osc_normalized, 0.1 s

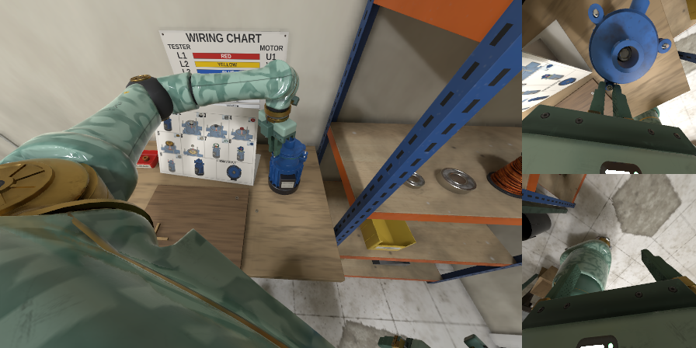R 258 -288 -13, 0 -1 -100, -12 -99 1, 110. L 485 258 213, 0 0 -100, -28 -96 0, 14. Base. Head 36 50. Camera 120 45 593, 52 38 -77, 59 -81 0

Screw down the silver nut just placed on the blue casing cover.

[0.000, 0.000, 0.000, 0.000, 0.000, 0.000, -1.00, 0.000, -0.002, -0.002, 0.001, 0.000, 0.147, 0.74, 0.000, 0.000, 0.000, 0.000, 0.000]
